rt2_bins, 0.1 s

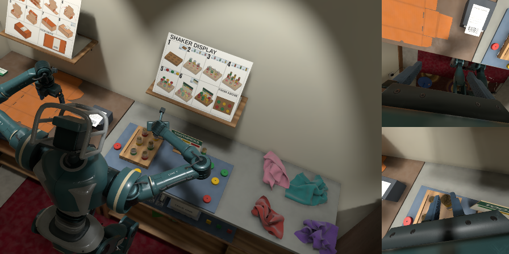R 541 -110 182, 62 34 -71, 48 -88 0, 25. L 332 361 302, 0 0 -100, 0 -100 0, 110. Base. Camera -507 -572 1566, 62 16 -77, 39 -91 12

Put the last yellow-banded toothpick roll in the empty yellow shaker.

0 128 128 121 128 128 128 211 128 128 128 128 128 128 0 128 128 128
